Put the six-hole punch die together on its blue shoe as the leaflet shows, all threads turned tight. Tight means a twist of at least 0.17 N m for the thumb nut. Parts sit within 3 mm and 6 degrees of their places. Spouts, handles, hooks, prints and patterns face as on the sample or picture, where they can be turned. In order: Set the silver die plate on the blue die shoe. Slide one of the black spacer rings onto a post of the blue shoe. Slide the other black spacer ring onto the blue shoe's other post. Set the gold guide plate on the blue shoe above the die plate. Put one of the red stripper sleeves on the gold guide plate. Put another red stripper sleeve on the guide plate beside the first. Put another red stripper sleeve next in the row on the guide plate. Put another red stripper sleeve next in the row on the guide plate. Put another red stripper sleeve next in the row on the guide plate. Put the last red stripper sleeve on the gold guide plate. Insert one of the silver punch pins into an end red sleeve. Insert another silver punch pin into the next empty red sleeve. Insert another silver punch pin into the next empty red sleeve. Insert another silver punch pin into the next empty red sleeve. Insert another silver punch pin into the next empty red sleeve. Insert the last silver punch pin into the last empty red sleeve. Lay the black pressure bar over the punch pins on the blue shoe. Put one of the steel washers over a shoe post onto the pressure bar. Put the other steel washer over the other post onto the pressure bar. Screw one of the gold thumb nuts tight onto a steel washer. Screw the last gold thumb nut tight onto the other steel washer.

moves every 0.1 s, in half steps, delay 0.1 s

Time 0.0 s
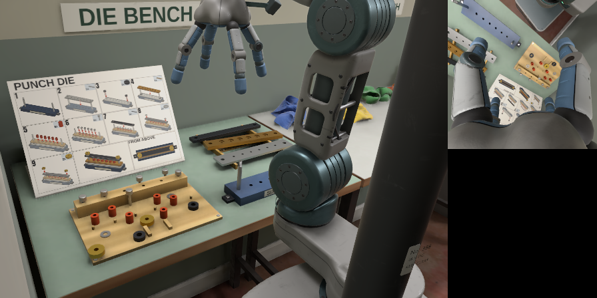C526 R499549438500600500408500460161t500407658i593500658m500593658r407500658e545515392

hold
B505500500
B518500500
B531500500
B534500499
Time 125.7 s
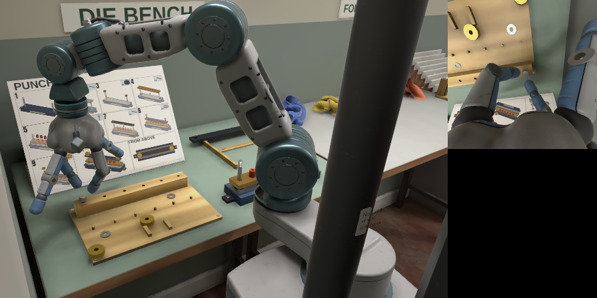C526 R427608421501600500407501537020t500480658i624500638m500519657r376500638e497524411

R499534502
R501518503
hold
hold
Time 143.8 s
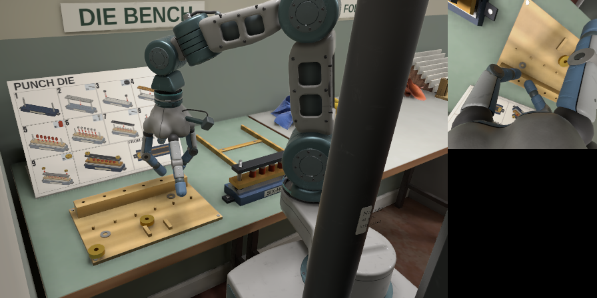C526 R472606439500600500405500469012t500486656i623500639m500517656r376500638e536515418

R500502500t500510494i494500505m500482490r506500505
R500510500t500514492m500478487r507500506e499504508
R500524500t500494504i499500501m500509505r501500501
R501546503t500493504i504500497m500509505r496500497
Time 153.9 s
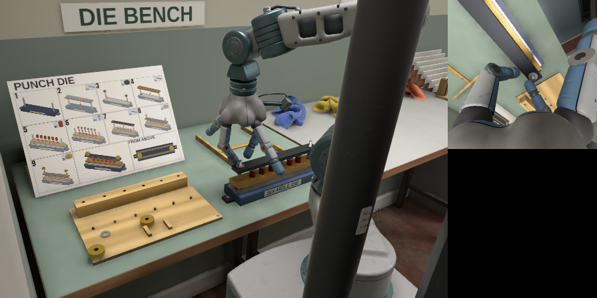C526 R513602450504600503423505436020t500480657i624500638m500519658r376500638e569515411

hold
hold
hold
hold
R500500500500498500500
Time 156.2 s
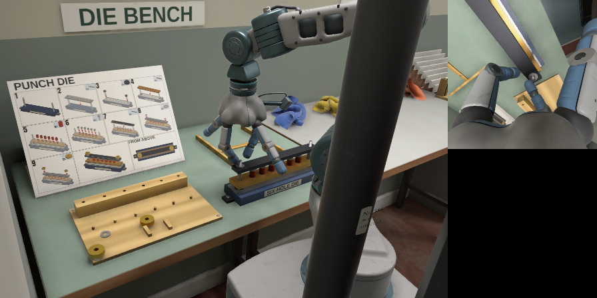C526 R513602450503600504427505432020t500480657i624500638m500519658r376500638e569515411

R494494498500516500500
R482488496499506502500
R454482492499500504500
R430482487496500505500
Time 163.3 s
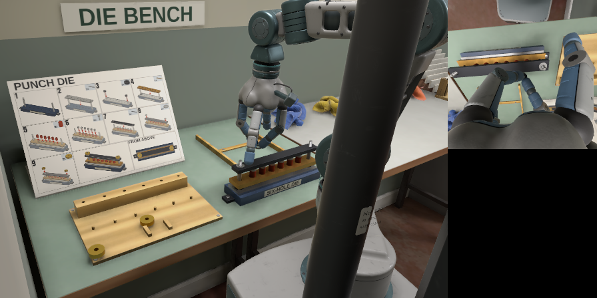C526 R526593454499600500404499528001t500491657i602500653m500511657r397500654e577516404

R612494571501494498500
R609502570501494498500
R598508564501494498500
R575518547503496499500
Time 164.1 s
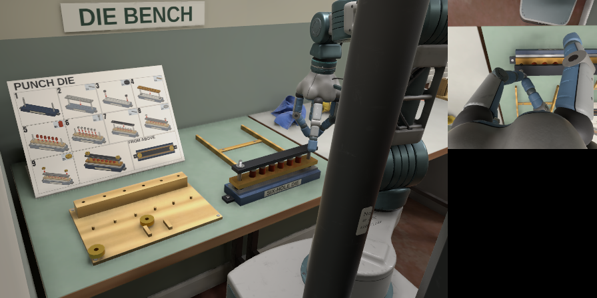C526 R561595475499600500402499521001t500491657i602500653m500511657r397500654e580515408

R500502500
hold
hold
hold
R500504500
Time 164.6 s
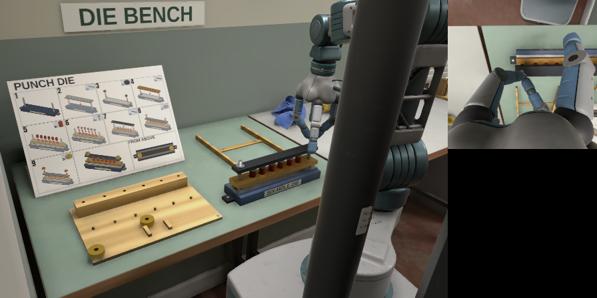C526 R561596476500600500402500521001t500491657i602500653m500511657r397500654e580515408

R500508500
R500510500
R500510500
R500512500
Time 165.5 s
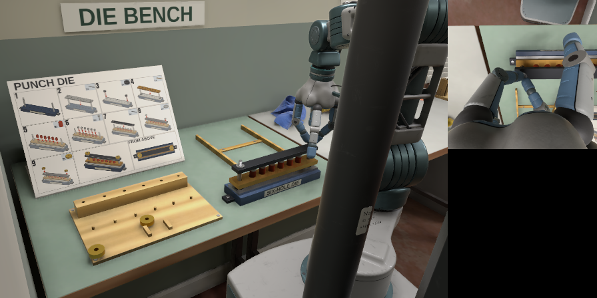C526 R561599476500600500402500521001t500491657i602500653m500511657r397500654e579514408

Rt500501498i505500497m500496497r494500496
Rt500494499i514500491m500503499r487500491
Rt500490500i514500491m500508500r484500489
Ri514500490m500510501r484500488
Rt500495501i510500492m500507501r490500492
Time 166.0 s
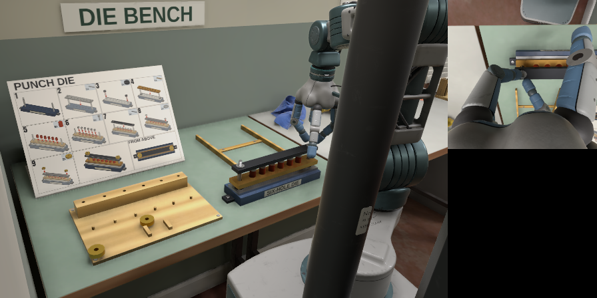C526 R561600476500600500402500521013t500484657i615500646m500515657r383500644e579514408

R500498500i507500494m500503501
R500494500
R499488504i502500498
R491484514
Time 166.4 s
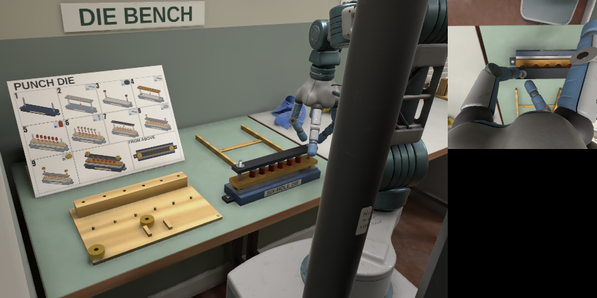C526 R561599476500600500402500521020t500481657i623500639m500520658r376500639e579514408

R481486527
R468494548
R461500560
R465506555
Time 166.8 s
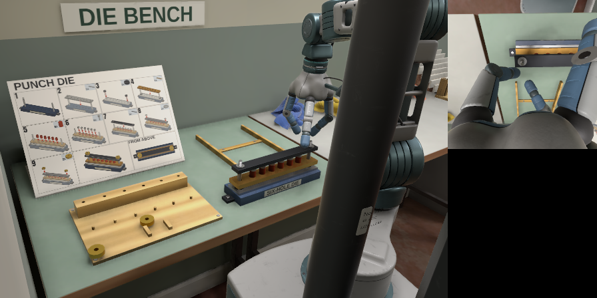C526 R556596483500600500402500521020t500481657i624500638m500520658r376500639e577515414

R475508538
R486506520
R495504509
hold
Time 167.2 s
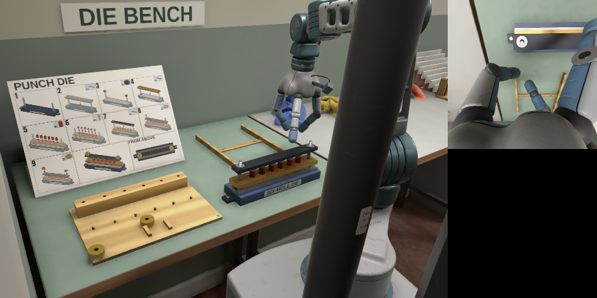C526 R551598490500600500402500521020t500481657i624500638m500520658r376500638e572515423

hold
hold
R508502501500514500500
R520502503500534500500
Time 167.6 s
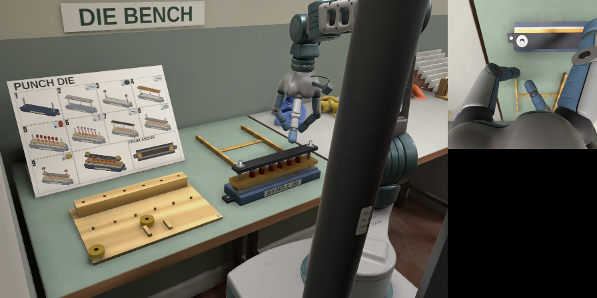C526 R551598490500600500403500522020t500481657i624500638m500520658r376500638e572516423

R536504500499560502500
R546506496501582503500
R549508488502592501500e518498479
R546506480502596501500
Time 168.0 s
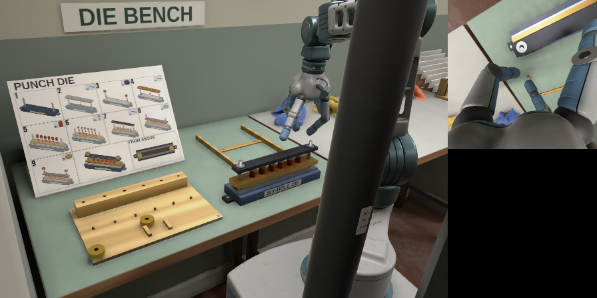C526 R559599490499600501424498565020t500481657i624500638m500520658r376500638e573515421

R537506473502596501500
R529504468502594501500
R517504466502594501500
R511502466502596501500
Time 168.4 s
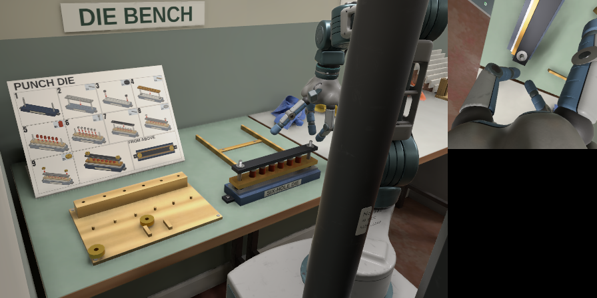C526 R566600484500600503482497598020t500481657i624500638m500520658r376500638e576515415

R502502467502596501500
R496502469503590499500
R496500477501568498500
R494500487500540500500
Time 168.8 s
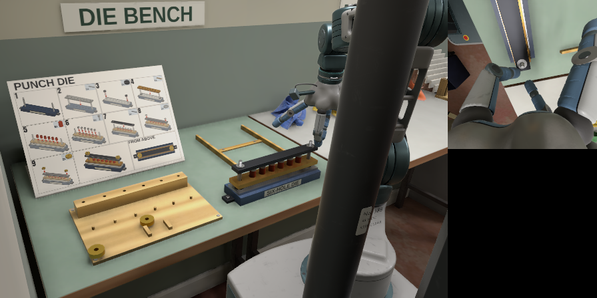C526 R567601477502600505547495588020t500481657i624500638m500520658r376500638e573515406

R497502497500518500500
R498504499
hold
R500502500
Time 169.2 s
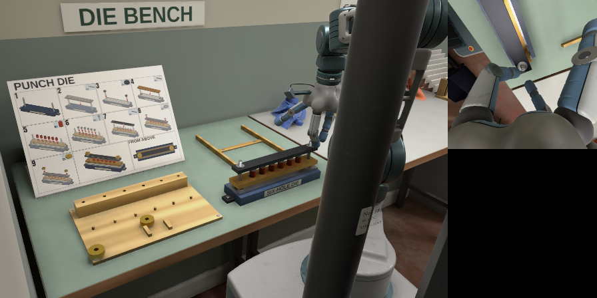C526 R566601476503600504558495581020t500481657i624500638m500520658r376500638e572515405

hold
hold
R500500500500502500500
hold
R500500500500502500500
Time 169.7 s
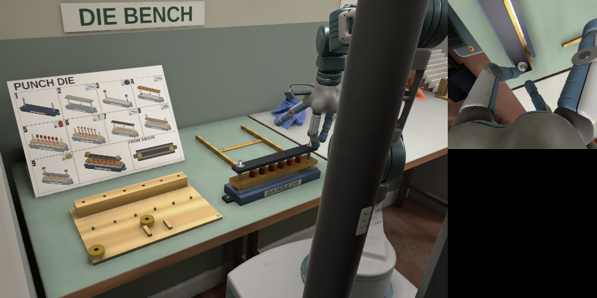C526 R566601476503600504558495581020t500481657i624500638m500520658r376500638e572515405

R500498500500502500500
hold
hold
hold
R500500500500502500500
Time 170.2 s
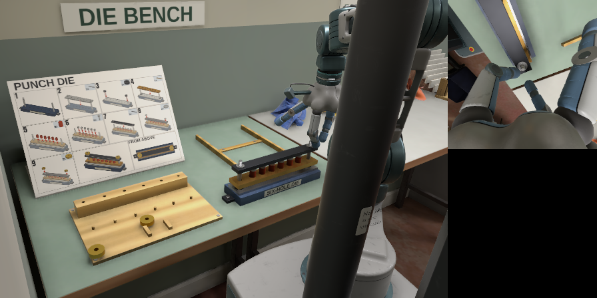C526 R566601476503600504559495581020t500481657i624500638m500520658r376500638e572515405

R500500500500506500500
R500500500500506500500
R500500500500506500500
hold
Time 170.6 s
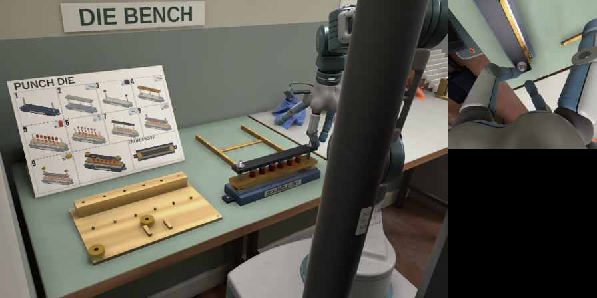C526 R566601476503600504562495579020t500481657i624500638m500520658r376500638e572515405

R500500500500504500500
hold
hold
hold
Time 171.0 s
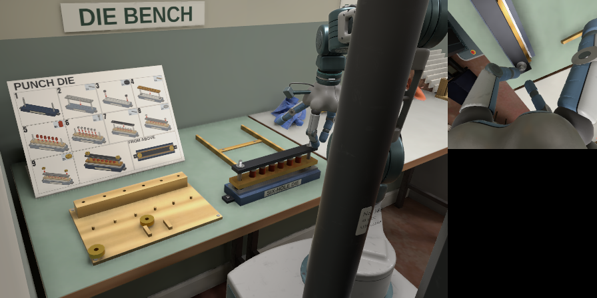C526 R566601476503600504564495577020t500481657i624500638m500520658r376500638e571515405

hold
R500500500500502500500
hold
R500500500500502500500
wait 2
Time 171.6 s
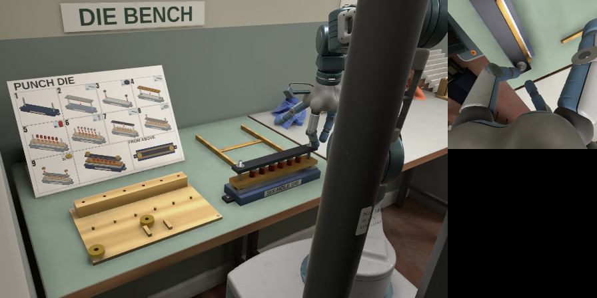C526 R566601476503600504565495576020t500481657i624500638m500520658r376500638e571515405

hold
hold
hold
hold
hold
R500500500500502500500
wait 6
R500500500500490500500
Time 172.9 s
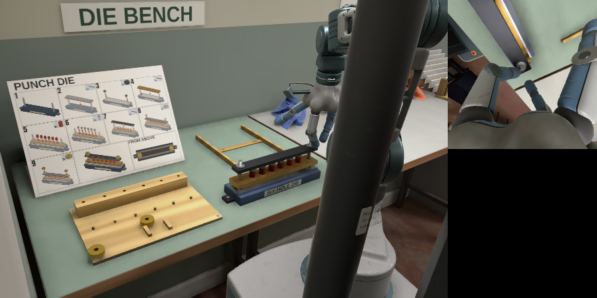C526 R566601476503600504565495576020t500481657i624500638m500520658r376500638e571515405

R500498500500482500500
R502494501500486500500
R508490503498494499500
R528484506495498502500
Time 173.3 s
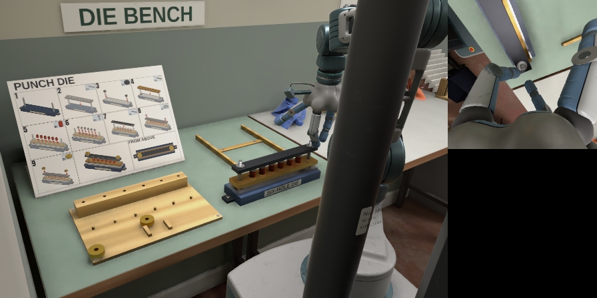C526 R567601476503600504559495581020t500481657i624500638m500520658r376500638e572515405

R548482509494500504500
R552486510496500505500
R540494508497500503500
R522500504
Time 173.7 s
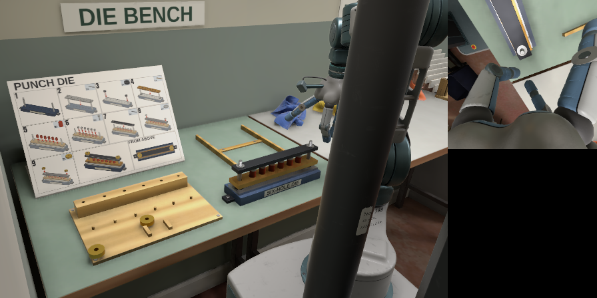C526 R574598478501600501558499581020t500481657i624500638m500520658r376500638e574515407

R510504502
hold
hold
hold
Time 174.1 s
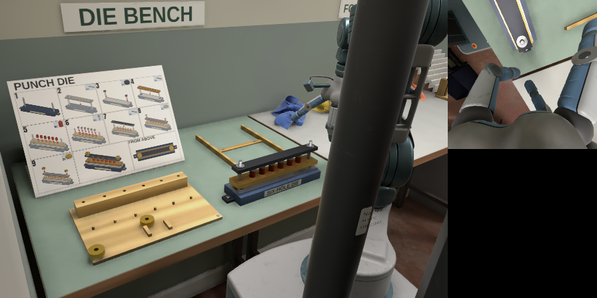C526 R577598479500600500558500581020t500481657i624500638m500520658r376500638e574515409

R494502498
R486506497500502500500
R470510493503504499500e498502489
R455514488506504496500e496502482
R455510488506502496500
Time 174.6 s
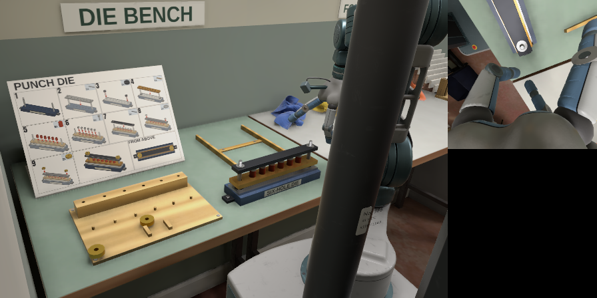C526 R574599478501600501559499581020t500481657i624500638m500520658r376500638e574515408

R465506491503502497500
R480502497503502499500
R490500498
R496502499
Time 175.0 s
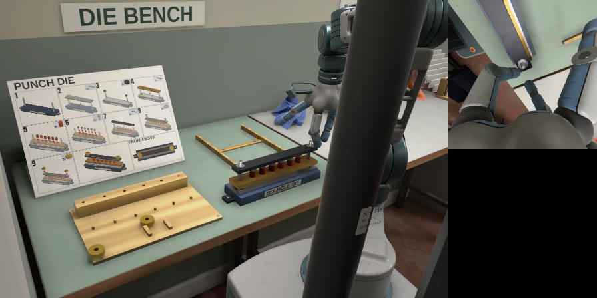C526 R567601476503600504560495579020t500481657i624500638m500520658r376500638e573515405

R500504500
R500504500
hold
hold
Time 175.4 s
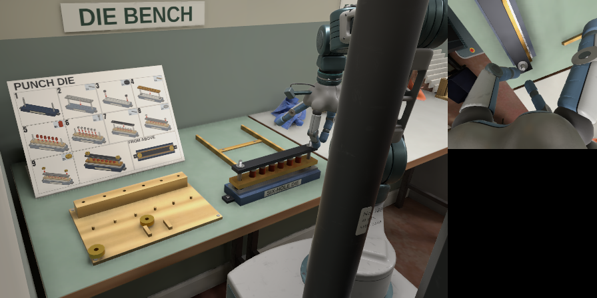C526 R567601476503600504561495579020t500481657i624500638m500520658r376500638e573515405

hold
R500500500500508500500
R500500500500514500500
R500500500500512500500
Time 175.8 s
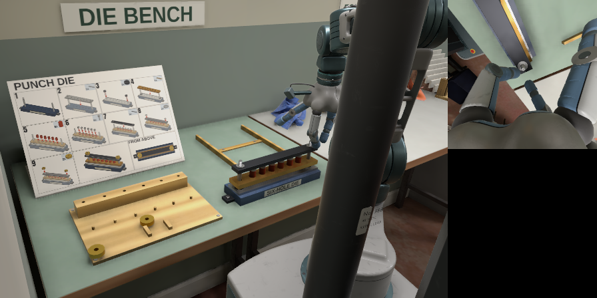C526 R567601476503600504563495577020t500481657i624500638m500520658r376500638e572515405

R500500500500508500500
R500500500502506501500
hold
R500500500500500500500
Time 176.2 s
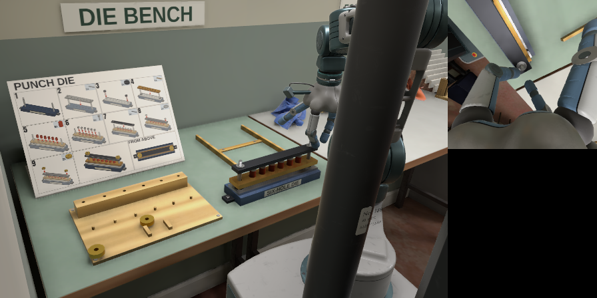C526 R567601476503600505568494573020t500481657i624500638m500520658r376500638e572515405

hold
hold
R500498500500502500500
R500500500500504500500
